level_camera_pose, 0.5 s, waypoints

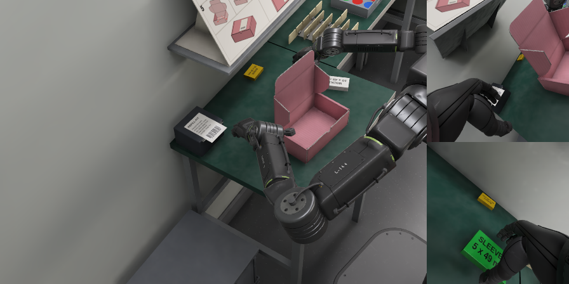R 213 1397 1499, 1 100 0, -71 0 70, 71, tips 13 -2 104, 17 81 105, 4 81 105, -11 81 102, -23 82 89. L 10 1262 1079, -7 98 16, 41 18 -89, 44, tips 13 -11 105, 17 -68 105, 4 -68 105, -11 -68 102, -23 -69 92. Base. Camera 2234, -6 76 65, 100 8 0
R553849625501600500429500570071t500500500i500500500m500500500r500500500l500500500 L503816520493598516541518411044t500500500i500500500m500500500r500500500l500500500 B500500500

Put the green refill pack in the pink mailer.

R553854625500600500430500571071t500499500 L503815520493598516541518411045i500501500r500501500
